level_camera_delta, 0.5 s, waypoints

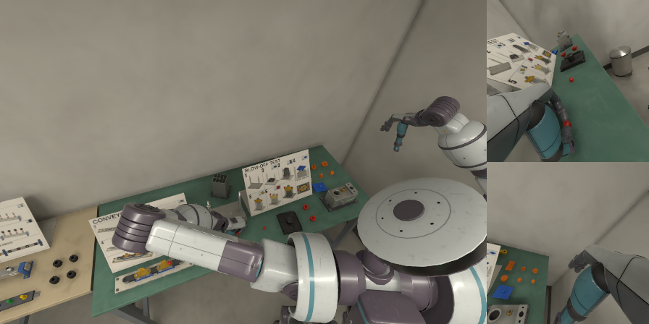R 697 672 793, 0 100 0, 6 0 100, 119, tips 21 -14 152, 30 130 154, 6 130 155. L -20 1163 548, 0 100 0, -81 0 -59, 2, tips 24 -41 132, 27 -72 135, 9 -54 87. Base. Camera 2012, 1 73 68, 100 -1 0

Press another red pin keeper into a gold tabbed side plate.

R500500500 L499491500500500500498t501496498i501504498m500500494 B500500500
